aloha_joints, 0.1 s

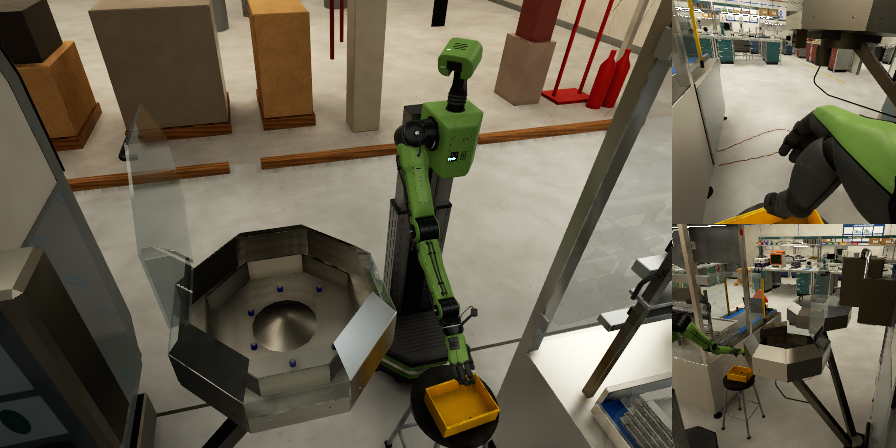R joints 34 0 29 -9 39, 694 -134 840, 38 38 -84, 85 -50 16, 48, tips 15 15 124, 21 78 125, 4 79 125, -12 79 121. Torso joints 855. Camera 1379 -743 2072, -78 18 -61, 22 97 0
[0.595, -0.003, 0.512, -0.153, 0.683, 0.50, 0.015, 0.015, 0.124, 0.021, 0.078, 0.125, 0.004, 0.079, 0.125, -0.012, 0.079, 0.121, 0.855]

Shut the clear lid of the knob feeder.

[0.533, 0.010, 0.689, -0.259, 0.704, 0.53, 0.015, 0.014, 0.124, 0.021, 0.080, 0.125, 0.004, 0.080, 0.125, -0.012, 0.080, 0.121, 0.855]
